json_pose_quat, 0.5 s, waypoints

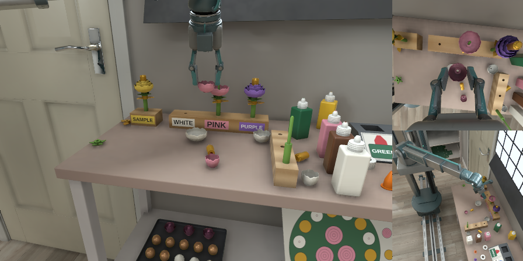R 615 577 960, -5 34 -94, 99 15 0, 42. Base. Camera 737 -37 1077, -22 90 -38, 97 23 -1
{"arm": {"position": [0.615, 0.577, 0.960], "rotation": [0.132, -0.641, -0.748, -0.113], "gripper": 0.042}, "base": [0.000, 0.000, 0.000]}

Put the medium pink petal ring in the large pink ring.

{"arm": {"position": [0.636, 0.650, 0.976], "rotation": [0.133, -0.631, -0.756, -0.111], "gripper": 0.032}}
